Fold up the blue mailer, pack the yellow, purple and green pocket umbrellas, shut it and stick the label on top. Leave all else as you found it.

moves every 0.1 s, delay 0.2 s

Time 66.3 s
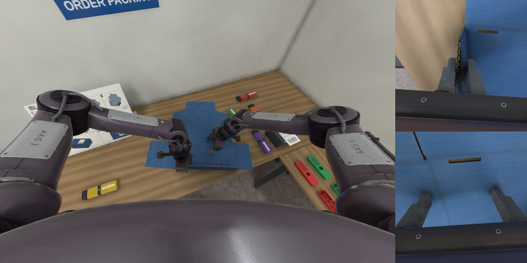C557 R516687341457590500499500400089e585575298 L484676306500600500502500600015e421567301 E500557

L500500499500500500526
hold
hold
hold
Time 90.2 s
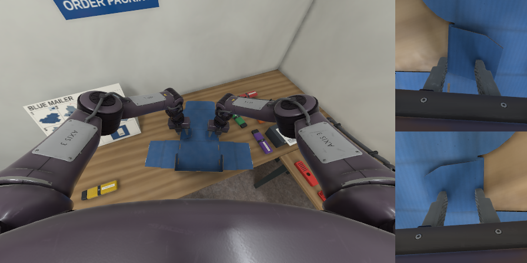C557 R524686357486599500599514499040e564573304 L477680357510600500600490499047e439571303 E500557

R505492499500500499500 L461486488505500506540e465480495
R510482500500500498500 L467496483507500504530
R514473501501500496500 L482504473508500502500
R517470502500500495500 L499508466509500501500
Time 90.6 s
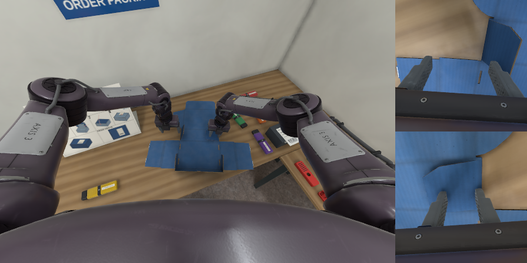C557 R525684357487599500599513499040e565572303 L461672353502600506600498499090e422560302 E500557

R518470504500500493500 L517509467509500500500
R516473506500500491500 L530509471509500500500
R509479509 L533509474507500500500
R501487510499500498500 L530508474505500500500
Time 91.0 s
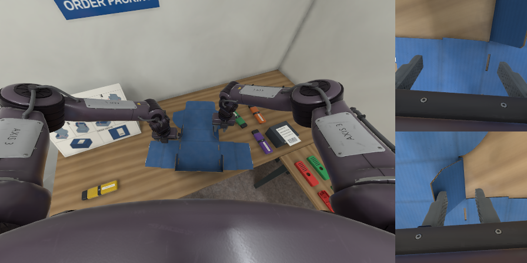C557 R532672359496600500600504499040e570563306 L463675341500598519600500499110e411560298 E500557

R496500511 L519507468503500500500
R494511511500500499500 L507508462
R495518506 L501509469
R498520502 L500509481e502505500
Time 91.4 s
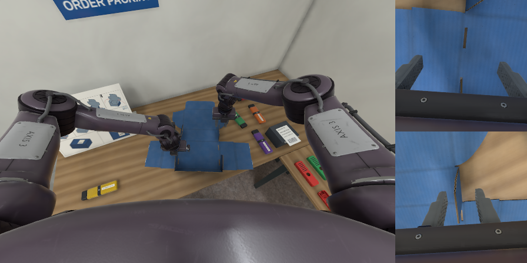C557 R532669364500600499600500498040e564561306 L473679327500597526600500499110e414565298 E500557

R501520499 L501510495
R502518498 L502511506
R501510498 L501509512
L500507514
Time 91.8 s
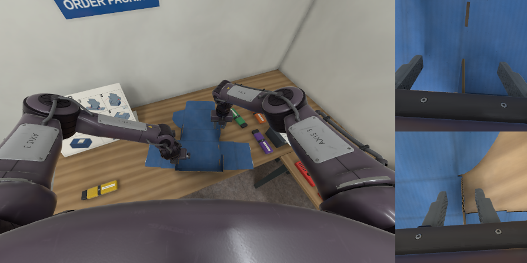C557 R532677366500600499600500499040e555568305 L474683322500597526600500499110e414568297 E500557

L500507515
L500507514
R501499498 L500509510
L499511505
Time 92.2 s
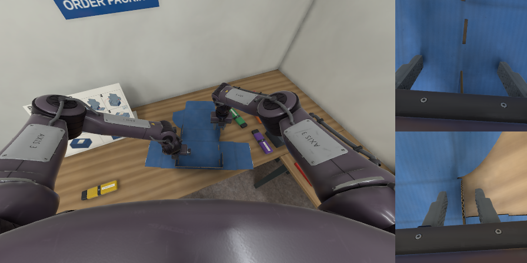C557 R531679366500600500600500499040e553571304 L474686329500597525600500499110e417569298 E500557

L499510500
hold
hold
hold
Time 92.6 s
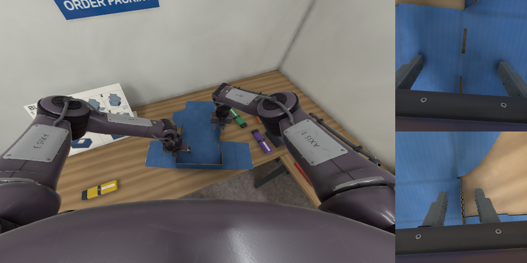C557 R531679366500600500600500499040e553571305 L474687332500597524600500499110e419570299 E500557

hold
hold
R501498497
hold
hold
